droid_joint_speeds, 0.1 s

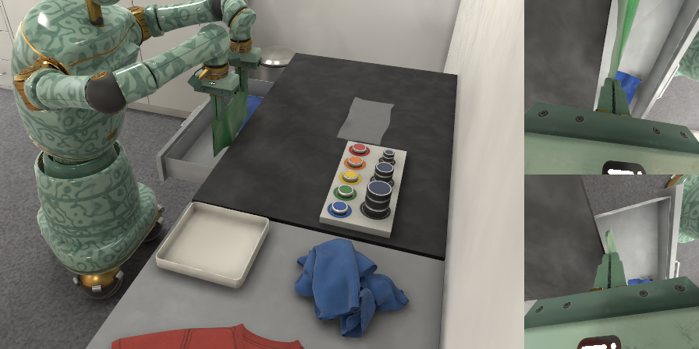R joints 130 22 -88 83 -120 124 -71, 614 -98 876, 0 -1 -100, -100 1 0, 2. L joints 127 19 -84 82 145 -128 19, 613 80 875, 0 1 -100, -100 0 0, 2. Torso joints 80. Base. Camera 1114 -1136 1553, -27 75 -61, 94 34 0

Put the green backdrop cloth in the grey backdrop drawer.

[-0.17, 0.04, -0.01, 0.13, -0.05, -0.16, 0.12, 1.00, -0.20, 0.05, 0.01, 0.13, -0.25, 0.14, -0.04, 1.00, 0.000, 0.000, 0.000, 0.00]
